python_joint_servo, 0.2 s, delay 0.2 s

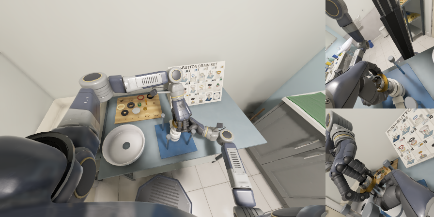R joints 67 16 -78 85 99 -67 -4, 406 4 138, -41 90 -14, 91 42 0, 14, tips 16 26 124, 16 66 125, 7 45 62, -10 43 56, -22 42 51. L joints 19 83 -90 76 120 -87 -90, 402 11 180, 0 -1 -100, 82 57 0, 46, tips 15 -17 124, 24 -77 125, 6 -78 125, -10 -43 56, -22 -42 51. Torso joints 629. Base. Head 13 52. Camera 108 17 664, 60 14 -79, 23 -97 0
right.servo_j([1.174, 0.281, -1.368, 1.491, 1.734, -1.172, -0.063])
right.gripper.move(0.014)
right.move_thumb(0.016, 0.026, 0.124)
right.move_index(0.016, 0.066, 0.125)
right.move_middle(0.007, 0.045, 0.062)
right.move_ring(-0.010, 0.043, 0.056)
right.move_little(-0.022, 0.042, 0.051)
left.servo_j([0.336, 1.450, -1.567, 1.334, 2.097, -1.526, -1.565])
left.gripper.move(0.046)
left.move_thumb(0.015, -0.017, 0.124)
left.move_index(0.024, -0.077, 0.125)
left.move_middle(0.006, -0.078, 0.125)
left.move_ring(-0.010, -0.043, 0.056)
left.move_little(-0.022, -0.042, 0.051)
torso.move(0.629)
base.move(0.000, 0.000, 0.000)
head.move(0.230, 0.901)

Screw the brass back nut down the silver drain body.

right.servo_j([1.172, 0.279, -1.369, 1.486, 1.734, -1.170, -0.068])
right.gripper.move(0.000)
right.move_thumb(0.020, 0.061, 0.111)
right.move_index(0.021, 0.034, 0.112)
right.move_ring(-0.011, 0.042, 0.056)
right.move_little(-0.021, 0.041, 0.052)
left.servo_j([0.167, 1.473, -1.587, 1.176, 2.089, -1.754, -1.909])
left.gripper.move(0.047)
left.move_thumb(0.015, -0.015, 0.124)
left.move_index(0.024, -0.078, 0.125)
left.move_middle(0.006, -0.080, 0.125)
left.move_little(-0.021, -0.041, 0.052)
torso.move(0.631)
